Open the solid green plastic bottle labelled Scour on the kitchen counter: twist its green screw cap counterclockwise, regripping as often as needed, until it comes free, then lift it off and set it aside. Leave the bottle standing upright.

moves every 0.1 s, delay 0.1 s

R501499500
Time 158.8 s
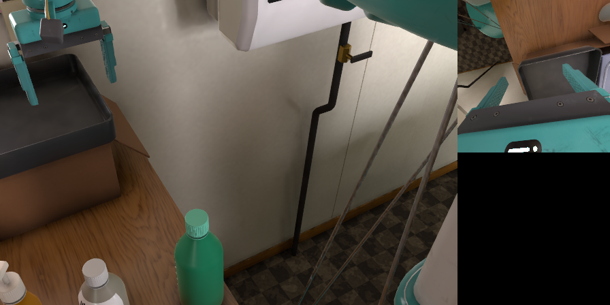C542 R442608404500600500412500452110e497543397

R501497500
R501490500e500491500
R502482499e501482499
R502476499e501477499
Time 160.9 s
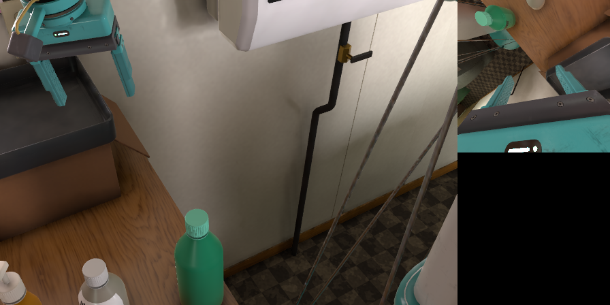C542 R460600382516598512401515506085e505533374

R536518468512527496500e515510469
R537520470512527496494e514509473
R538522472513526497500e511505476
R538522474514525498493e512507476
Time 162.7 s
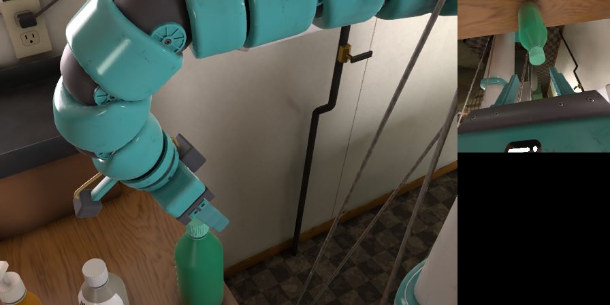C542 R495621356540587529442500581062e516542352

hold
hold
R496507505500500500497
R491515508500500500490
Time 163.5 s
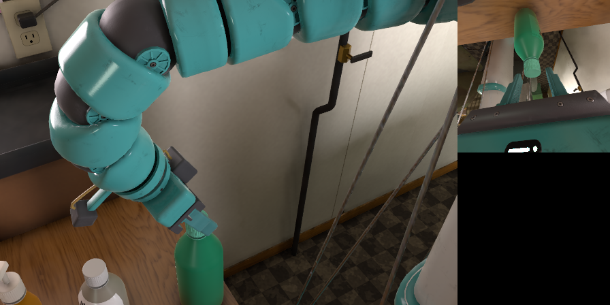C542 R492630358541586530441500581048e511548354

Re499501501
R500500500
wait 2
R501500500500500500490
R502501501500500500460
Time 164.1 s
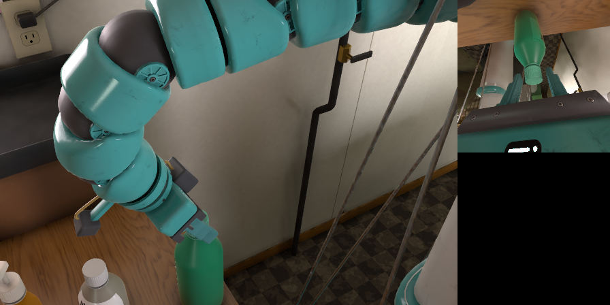C542 R492631358541586530441500581048e511548354

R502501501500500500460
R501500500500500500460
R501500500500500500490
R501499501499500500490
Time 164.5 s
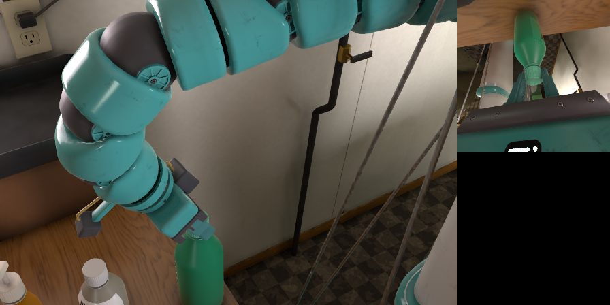C542 R492632358541586530441500581030e511549354

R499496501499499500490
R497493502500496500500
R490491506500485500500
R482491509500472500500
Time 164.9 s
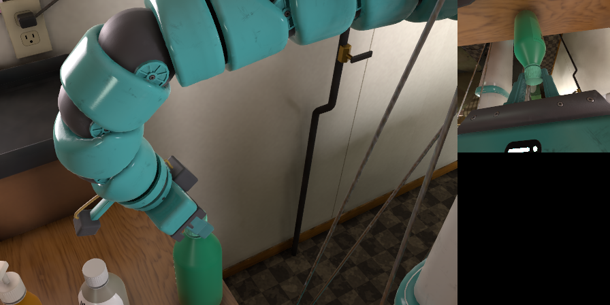C542 R491630359539587531437500578030e511546353

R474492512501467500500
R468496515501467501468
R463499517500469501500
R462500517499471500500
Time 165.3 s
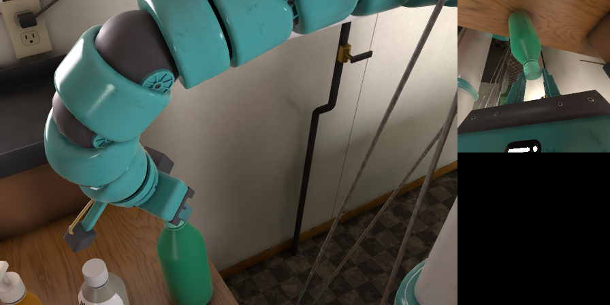C542 R479628364520586546409500540034e509543352

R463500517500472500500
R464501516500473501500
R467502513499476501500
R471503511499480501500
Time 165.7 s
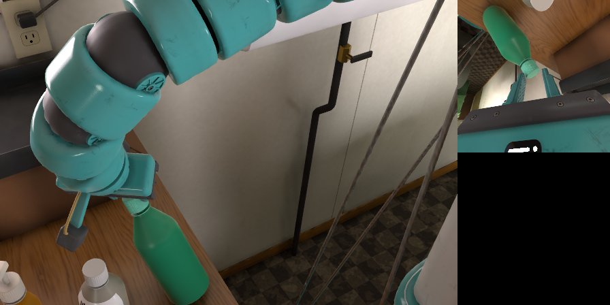C542 R463629371501586551400500501033e505543356

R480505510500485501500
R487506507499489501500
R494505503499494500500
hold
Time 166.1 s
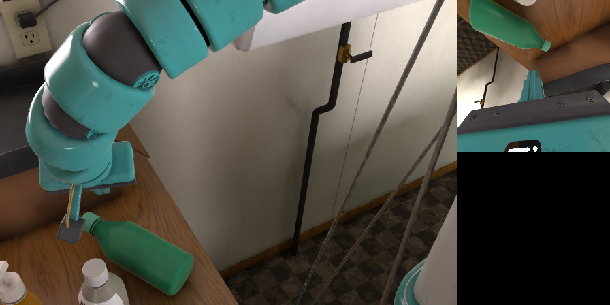C542 R454631375490586549402500480000e503543359

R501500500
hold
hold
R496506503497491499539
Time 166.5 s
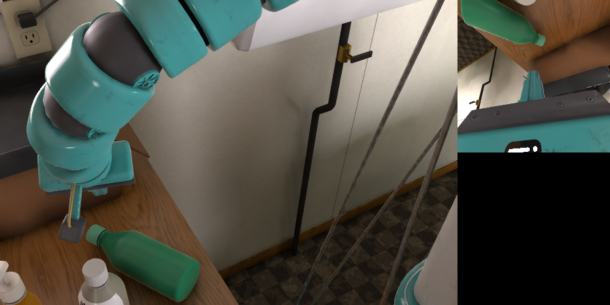C542 R454631375490587549402500480000e503543359

R492513507493482498540
R490521511490476496540e493495529
R488528511488472494540e493506534
R489535510488469493540e493519535
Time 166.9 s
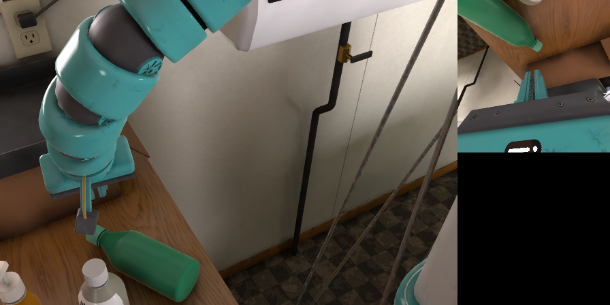C542 R450638378482592536411501454028e501543369

R488537511489469492521e491527533
R490535510491472492500e489530528
R492532508493476493500e488528523
R496523503494482495500e492521516
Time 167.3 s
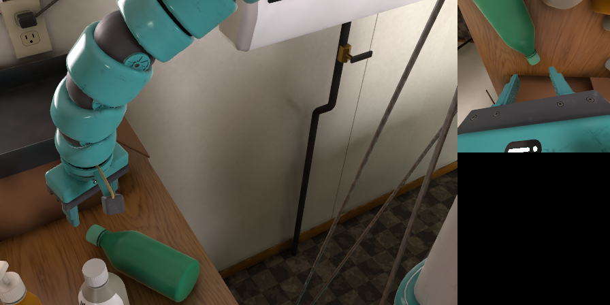C542 R445653382484598514438501421059e496555381

R501517501496488497500e495514511
R501507499498494499500
hold
hold
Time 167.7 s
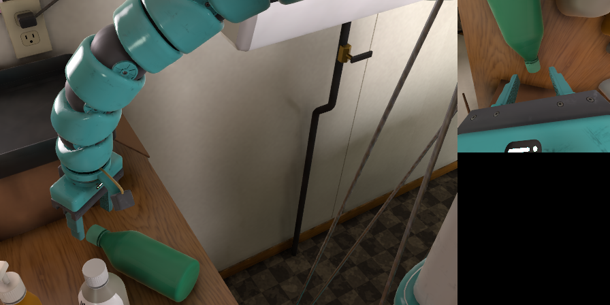C542 R445660382487599508451500413059e495559383

hold
hold
R501513500500500501500
R501525500501500502496
R501528501
